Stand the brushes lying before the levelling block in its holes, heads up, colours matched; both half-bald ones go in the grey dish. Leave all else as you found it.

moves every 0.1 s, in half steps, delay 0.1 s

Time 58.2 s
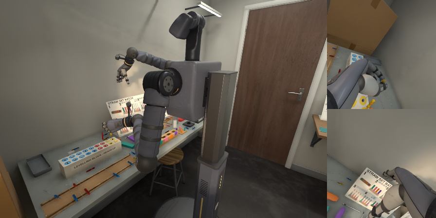C519 R425543521500600500423500564096t515488623i521606624m504606625r487607622l472604602e510517548 L408600465427529562564500576000t515463624i516442626m507456571r491460564l479461558e482606381

L500538500
L500544500
L501542499
L501538499
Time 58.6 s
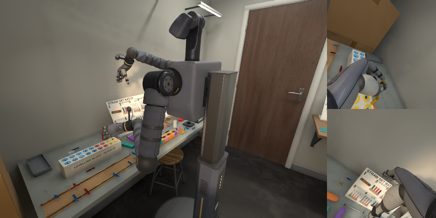C519 R425543521500600500423500564096t515488623i521606624m504606625r487607622l472604602e510517548 L408609465427529562564500576000t515463624i516442626m507456571r491460564l479461558e483606380

L501528501
L500516500
L500506500
hold
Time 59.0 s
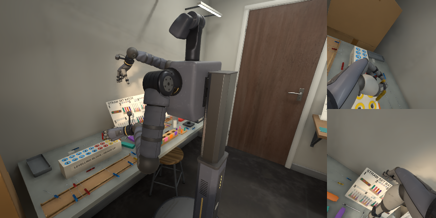C519 R425543521500600500423500564096t515488623i521606624m504606625r487607622l472604602e510517548 L408614465427529562564500576000t515463624i516442626m507456571r491460564l479461558e484606380

hold
Lt500498500i500501500
Lt501500500i500501500
Lt500502500i500499500
Lt500503500i500497500
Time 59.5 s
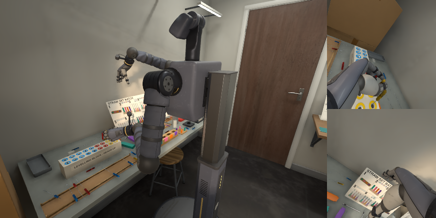C519 R425543521500600500423500564096t515488623i521606624m504606625r487607622l472604602e510517548 L408614465427529562564500576000t515464625i516441626m507456571r491460564l479461558e484606380

Lt500504500i500496500
hold
Lm500500501r500500501l500500501
Lm500500502r500500502
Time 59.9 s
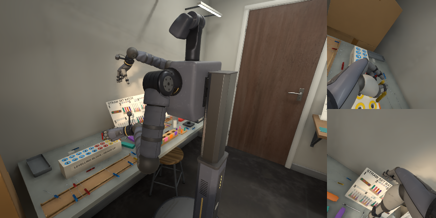C519 R425543521500600500423500564096t515488623i521606624m504606625r487607622l472604602e510517548 L408614465427529562564500576006t515468625i516438626m507456571r491460564l479461558e484606380

hold
Lm500500502l500500501
hold
hold
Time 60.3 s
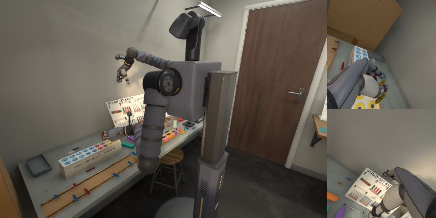C519 R425543521500600500423500564096t515488623i521606624m504606625r487607622l472604602e510517548 L408614465427529562564500576006t515468625i516438626m507456574r491460566l479461559e484606380

L505492494496500499500e494498492
L516480483490502496500
L523476472477504489500
L525480465461508480500
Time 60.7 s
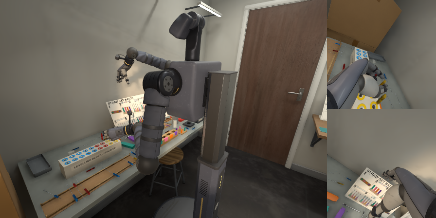C519 R425543521500600500423500564096t515488623i521606624m504606625r487607622l472604602e510517548 L410612463428534561565503576006t515468625i516438626m507456574r491460566l479461559e484605376

L523486461451514476500e482486469
L519494460448518470500e469482465
L514500459448522467500e462478467
L510502457451526465500e455474466
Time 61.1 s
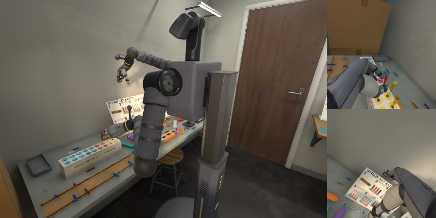C519 R425543521500600500423500564096t515488623i521606624m504606625r487607622l472604602e510517548 L415610454444566550575514565006t515468625i516438626m507456574r491460566l479461559e478601369

L507504455457530462500e451468462
L509504453461534460500e449462458
L507506452468536461500e451454450
L506508450473538461500e455444443
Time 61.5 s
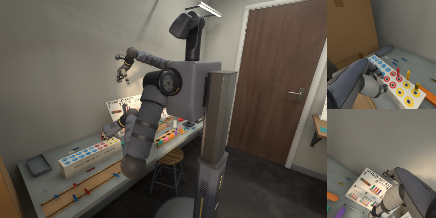C519 R425543521500600500423500564096t515488623i521606624m504606625r487607622l472604602e510517548 L418612443476591534591508541006t515468625i516437626m507456574r491460566l479461559e468593360

L504508449479538461500
L503508448485540464500
L504508446492544465500
L503508445498546465500
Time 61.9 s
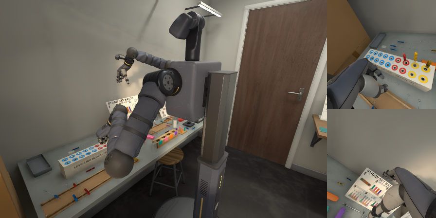C519 R425543521500600500423500564096t515488623i521606624m504606625r487607622l472604602e510517548 L421615430514597522598484509006t515468625i516437626m507456574r491460566l479461559e462578345

L503506445503548467500
L503506445508548471500
L501506446511548477500
L500506450514548483500
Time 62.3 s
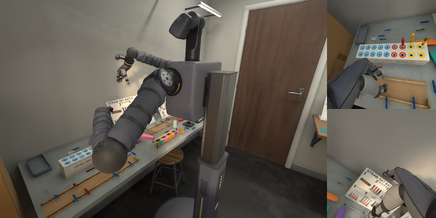C519 R425543521500600500423500564096t515488623i521606624m504606625r487607622l472604602e510517548 L422616418541590516590464474006t515468625i516437626m507456574r491460566l479461559e465563334

L499504455517548488500
L499504458520546491500
L499504458520546494500
L499506458520548497500
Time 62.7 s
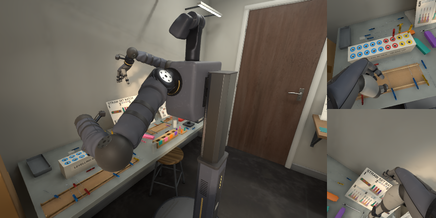C519 R425543521500600500423500564096t515488623i521606624m504606625r487607622l472604602e510517548 L422617410551585512575463445006t515468625i516437626m507456574r491460566l479461559e469560331

L499506460518550501500
L498504462520550505500
L498504462520552508500
L498504462521554509500
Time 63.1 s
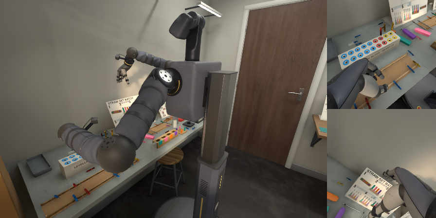C519 R425543521500600500423500564096t515488623i521606624m504606625r487607622l472604602e510517548 L421618401552585505550474417006t515468625i516437626m507456574r491460566l479461559e470561331

L496504463522554515500
L496504463522556518500
L496506463520556522500
L496506466519556526500
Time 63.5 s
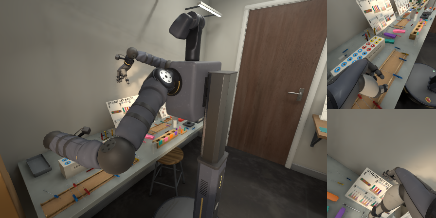C519 R425543521500600500423500564096t515488623i521606624m504606625r487607622l472604602e510517548 L420619393543590500514493401006t515468625i516437626m507456574r491460566l479461559e468563332

L495506468519554529500
L493508469519554532500
L493510469517554535500
L494512472515552539500
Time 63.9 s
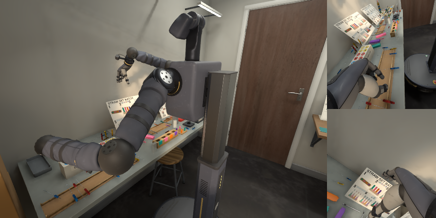C519 R425543521500600500423500564096t515488623i521606624m504606625r487607622l472604602e510517548 L418621386521598500475506403006t515468625i516437626m507456574r491460566l479461559e469565333

L492514473515548539500
L492518476514544538500e518502495
L491520480511534532500
L493522487506522522500
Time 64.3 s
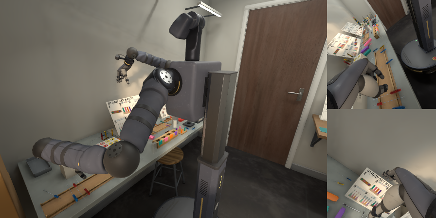C519 R425543521500600500423500564096t515488623i521606624m504606625r487607622l472604602e510517548 L415624380494600508442503418006t515468625i516437626m507456574r491460566l479461559e473566332

L496516493505512513500
L499508499
hold
hold
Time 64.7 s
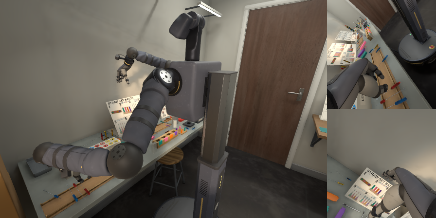C519 R425543521500600500423500564096t515488623i521606624m504606625r487607622l472604602e510517548 L414627379487598512436501423006t515468625i516437626m507456574r491460566l479461559e474567333

hold
L500526500
L499554501
L499566501499498501500
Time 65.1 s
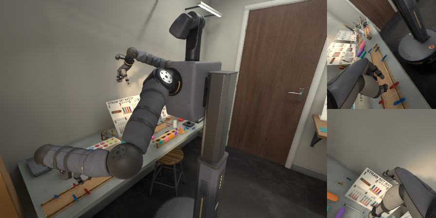C519 R425543521500600500423500564096t515488623i521606624m504606625r487607622l472604602e510517548 L414633379487598512436501423006t515468625i516437626m507456574r491460566l479461559e474569334

L500564500
L500554500
L500540500
L501526501
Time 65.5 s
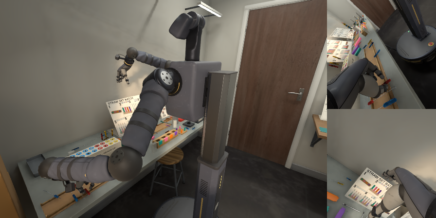C519 R425543521500600500423500564096t515488623i521606624m504606625r487607622l472604602e510517548 L414644379486598511437500422006t515468625i516437626m507456574r491460566l479461559e473573337

L501518501
L500508500
hold
hold
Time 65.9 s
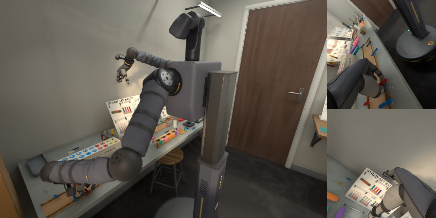C519 R425543521500600500423500564096t515488623i521606624m504606625r487607622l472604602e510517548 L414647380486598511437500422006t515468625i516437626m507456574r491460566l479461559e473574338

hold
Lt499494500i500507500
hold
Lt500498499i500504499
Lt501496499i501505499m500500499r500500499l500500499
Li501504499m500500498
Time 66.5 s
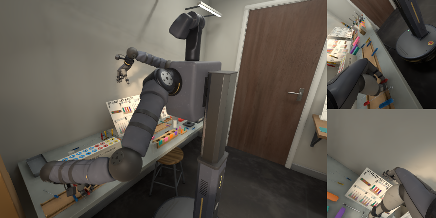C519 R425543521500600500423500564096t515488623i521606624m504606625r487607622l472604602e510517548 L414647380486598511437500422001t515465625i516442626m507456574r491460566l479461559e473574338

Lr499500498
Lt500496499m500500498l500500499
hold
hold
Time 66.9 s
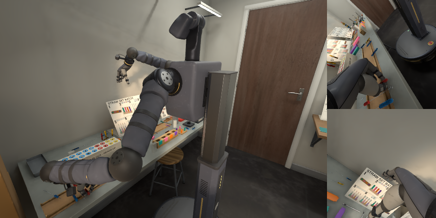C519 R425543521500600500423500564096t515488623i521606624m504606625r487607622l472604602e510517548 L414647380486598511437500422000t515464625i516443626m507456572r490460564l478461558e473574338

hold
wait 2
L500498500
L500494500
L500488500
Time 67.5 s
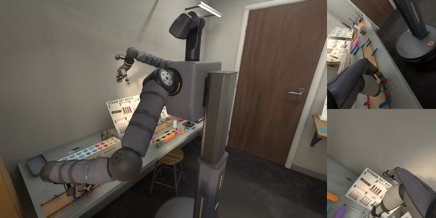C519 R425543521500600500423500564096t515488623i521606624m504606625r487607622l472604602e510517548 L414646380486598511437500422000t515464625i516443626m507456571r490460564l478461558e473574338

L500480500
L501470501
L503462500
L501468499
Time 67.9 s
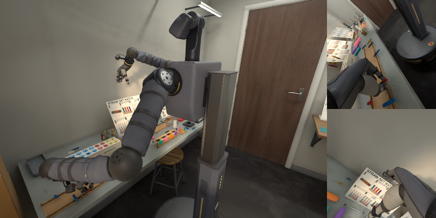C519 R425543521500600500423500564096t515488623i521606624m504606625r487607622l472604602e510517548 L414641380486598511437500422000t515464625i516443626m507456571r490460564l478461558e474572336

L500484500
hold
hold
hold
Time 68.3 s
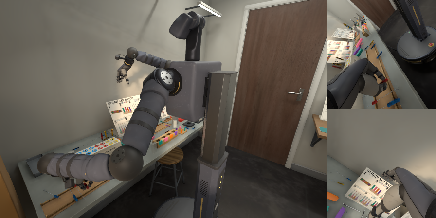C519 R425543521500600500423500564096t515488623i521606624m504606625r487607622l472604602e510517548 L414638380486598511437500422000t515464625i516443626m507456571r490460564l478461558e474571335

L500474506500496494500
L500446514501490487500
L502424527501484476500e477474492
L501416540500476465500
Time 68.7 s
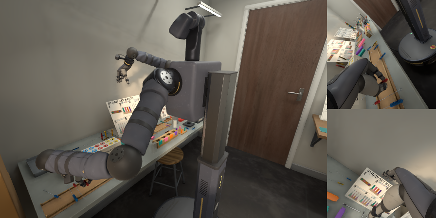C519 R425543521500600500423500564096t515488623i521606624m504606625r487607622l472604602e510517548 L414631382492599511441504419000t515464625i516443626m507456571r490460564l478461558e471568334

L494414547500472459500
L492420553500470456500
L490428554500468453500
L489434558500468453500e454480511
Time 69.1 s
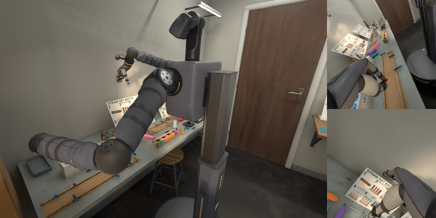C519 R425543521500600500423500564096t515488623i521606624m504606625r487607622l472604602e510517548 L414613392520597512462519409000t515464625i516443626m507456571r490460564l478461558e462564336

L486440561502468452500
L483444564502466452500
L478452567500464450500
L476458569499464452500
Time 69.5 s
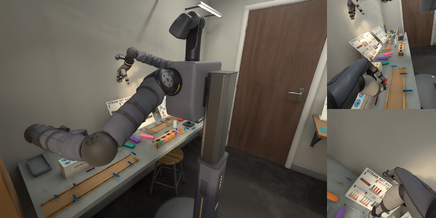C519 R425543521500600500423500564096t515488623i521606624m504606625r487607622l472604602e510517548 L411599408552582522498527404000t515464625i516443626m507456571r490460564l478461558e452561339

L474464571499464452500
L472470576500464450500
L470478579500464450500
L468486580500466453500e478520532
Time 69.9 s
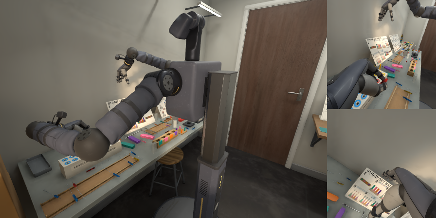C519 R425543521500600500423500564096t515488623i521606624m504606625r487607622l472604602e510517548 L406591424571559537532520407000t515464625i516443626m507456571r490460564l478461558e446563346

L465492583499466455500
L464500584499466455500
L463510583499468458500
L465520577499472463500
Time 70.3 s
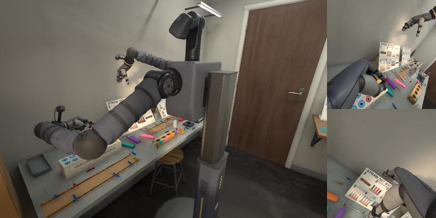C519 R425543521500600500423500564096t515488623i521606624m504606625r487607622l472604602e510517548 L400589440577537552554506416000t515464625i516443626m507456571r490460564l478461558e442569354

L473524557499478475500
L484526537498486487500
L493518516498494496500
L499508504
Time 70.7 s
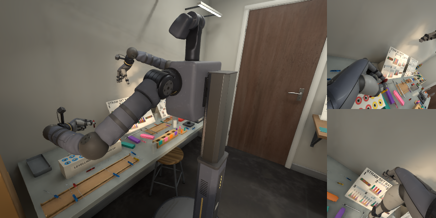C519 R425543521500600500423500564096t515488623i521606624m504606625r487607622l472604602e510517548 L394593451574525562565496424000t515464625i516443626m507456571r490460564l478461558e440574361

hold
hold
L500516500501498499500
L500530500
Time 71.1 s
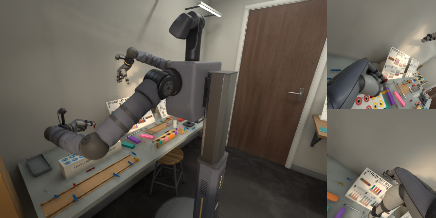C519 R425543521500600500423500564096t515488623i521606624m504606625r487607622l472604602e510517548 L394594451574525562565496424000t515464625i516443626m507456571r490460564l478461558e441575361

L501530499
L500520500
L500516500
L501510501
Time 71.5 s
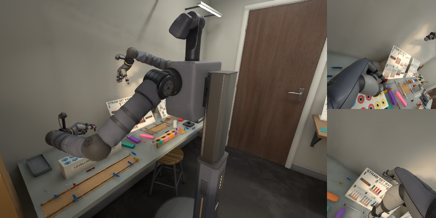C519 R425543521500600500423500564096t515488623i521606624m504606625r487607622l472604602e510517548 L394600451574524563565496425000t515464625i516443626m507456571r490460564l478461558e442577363

L500510500
L500512500
L500520500
L503530500
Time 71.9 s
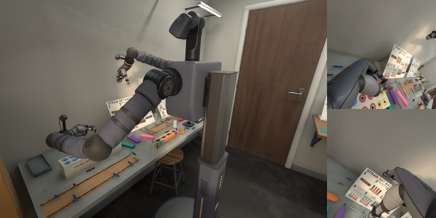C519 R425543521500600500423500564096t515488623i521606624m504606625r487607622l472604602e510517548 L394602451574524563566496425000t515464625i516443626m507456571r490460564l478461558e442579364

L503538500e499508513
L500542500
L499542501
L500540500
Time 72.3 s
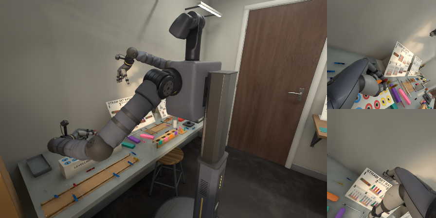C519 R425543521500600500423500564096t515488623i521606624m504606625r487607622l472604602e510517548 L394611451574524563565496425000t515464625i516443626m507456571r490460564l478461558e442581368

L500526500
L500514500
L500506500
hold
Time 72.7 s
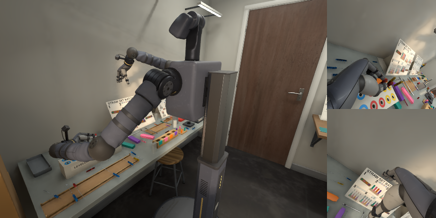C519 R425543521500600500423500564096t515488623i521606624m504606625r487607622l472604602e510517548 L394616451574524563565496425000t515464625i516443626m507456571r490460564l478461558e442582370

hold
Lt501498499i500503499
Lt500499500i500501500
Lt500501500i500499500
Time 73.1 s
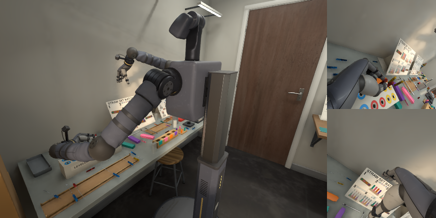C519 R425543521500600500423500564096t515488623i521606624m504606625r487607622l472604602e510517548 L394616451574524563565496425000t515464624i516443626m507456571r490460564l478461558e442582370

Lt500502500i500498500
Lt500503500i500496500
Lt500504500i500495500
Lt500502500m500500501r500500501l500500501
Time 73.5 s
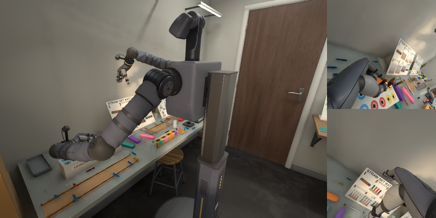C519 R425543521500600500423500564096t515488623i521606624m504606625r487607622l472604602e510517548 L394616451574524563565496425005t515467625i516439626m507456571r490460564l478461558e442582370

Li499498499m500500502r500500502
Li499500499
Ll501500501
Lm500500501
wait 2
Rm500499500
Ri498500500m500485500r500492501l500499501
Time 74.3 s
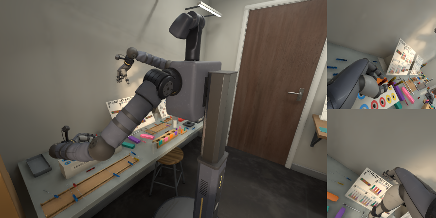C519 R425543521500600500423500564096t515488623i521606624m504606625r487607622l472604602e510517548 L394616451574524563566496425006t515468625i515438625m507456574r490460566l479461559e442582370

Ri496500500m500453485r500462496l502480507
Ri495500500m501444465r502437471l505448498
Rm502457453r502445450l507437472
Ri498500500m502481463r502472451l505457452
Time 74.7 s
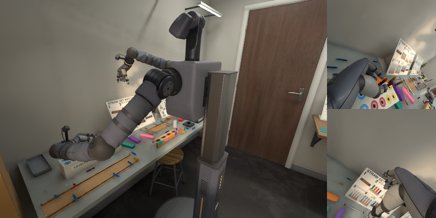C519 R425543521500600500423500564074t515488623i516605624m505549593r489545596l476554601e510517548 L394616451574524563565496425006t515468625i515438625m507456574r490460566l479461559e442582370

Rr501495472
Rl500499483
Rr500501497l500501495
Rr500500498l501500498
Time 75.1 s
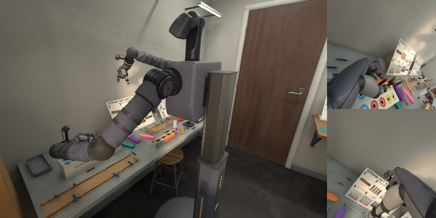C519 R425543521500600500423500564072t515488623i516605624m506543575r490541567l478538561e510517548 L394616451574524563566496425006t515468625i515438625m507456574r490460566l479461559e442582370

R501502496496500502500
R500508489489500500500l501500499
R501514479482498502500e502514504
R501518470473498502500e506516508
R503518462463500504500e509524511
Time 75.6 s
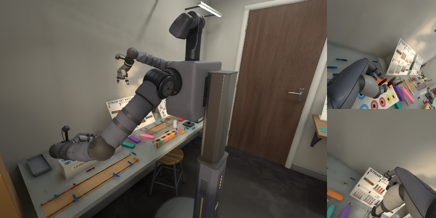C519 R425545517499600490423505563071t515488623i516605624m506543575r490540566l479539560e510520549 L394616451574524563566496425006t515468625i515438625m507456574r490460566l479461559e442582370

R504518452455500504500e510530512
R507516443448500503500e515534514 Le498502496
R508508439439502503500e517536516
R512500435432506502500e520548516
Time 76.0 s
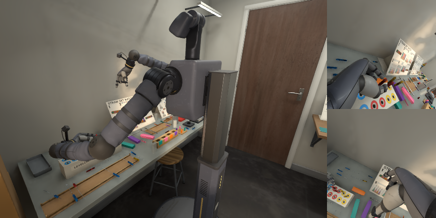C519 R426548505497590457423525558071t515488623i516605624m506543575r490540566l479539560e513527552 L394616451574524563565496425006t515468625i515438625m507456574r490460566l479461559e442583370

R517484433424508499500e523552516
R521472437415510497500e526554516
R524456446408514493500e532558516
R524440457402516490500e536562515
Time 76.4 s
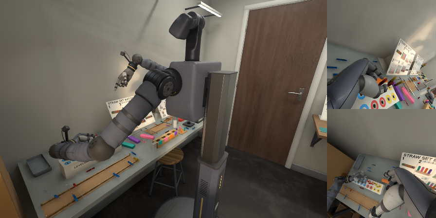C519 R429543489493552415427555540071t515488623i516605624m506543575r490540566l479539560e519538555 L394616451574524563566496425006t515468625i515438625m507456574r490460566l479461559e442582369

R525426477396518484500e540564513
R525414499392518478500e546568510
R525408526388518473500e550566509
R526408554383518469500e555566506
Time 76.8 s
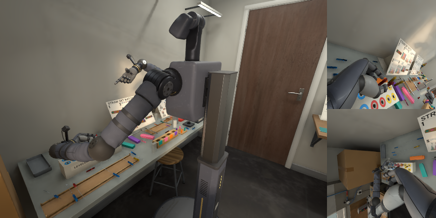C519 R434523485481481404439579496071t515488623i516605624m506543575r490540566l479539560e528551558 L394616451574524563566496425006t515468625i515438625m507456574r490460566l479461559e442582370

R523414583382516465500e561568503
R523426610379514462500e564566500
R521446632376510460500e569564497
R522472648376508457500e571560492
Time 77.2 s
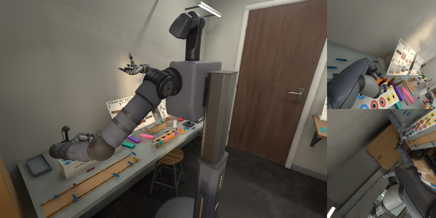C519 R438504506458422453455563437071t515488623i516605624m506543575r490540566l479539560e541564558 L394616451574524563565496425006t515468625i515438625m507456574r490460566l479461559e442582370

R524498655376504457500e573556489
R528524656374502458500e575550485
R531550651374500458500e576544484
R535574638379498459500
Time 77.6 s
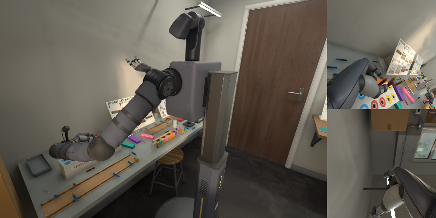C519 R442505542431432527464500407071t515488623i516606624m506543575r490540566l479539560e558573556 L394616451574524563566496425006t515468625i515438625m507456574r490460566l479461559e442582370

R539594619380496461500
R542606598383496464500
R546614574386496464500
R552618549390496465500e570514478
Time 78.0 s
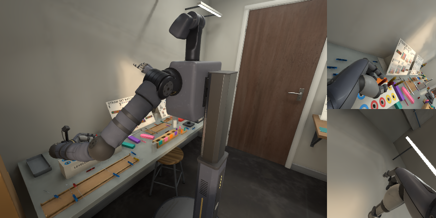C519 R450528567418495558457438435071t515488623i516605624m506543575r490540566l479539560e574578553 L394616451574524563565496425006t515468625i515438625m507456574r490460566l479461559e442582370

R556614531396500465500
R560602524404504464500
R564586519413510464500
R567576511418514464500
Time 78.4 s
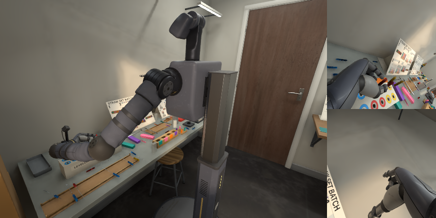C519 R463554573425554538438422491071t515488623i516606624m506543575r490540566l479539560e588577551 L394616451574524563565496425006t515468625i515438625m507456574r490460566l479461559e442582370

R568568498425516465500
R566558488433516466500
R565550481438514469500
R562542478445514470500e533478501
